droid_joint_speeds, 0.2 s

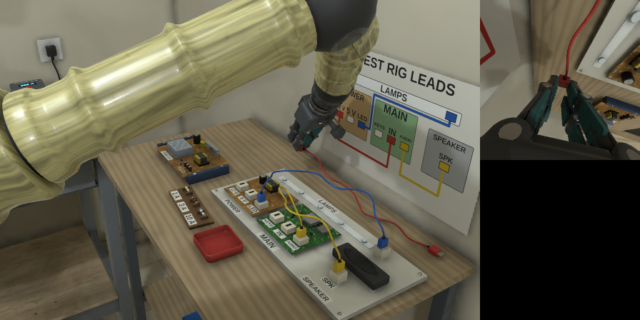R joints 127 48 22 85 -23 -32 -66, 880 -452 109, 41 40 -82, -77 64 -7, 17. Torso joints 670. Base. Camera -208 -726 645, 82 33 -47, 37 -93 -1

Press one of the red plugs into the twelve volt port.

[0.69, -0.49, -0.71, 0.75, -1.18, 0.49, 1.40, 1.00, -0.005, 0.000, 0.000, 0.00]
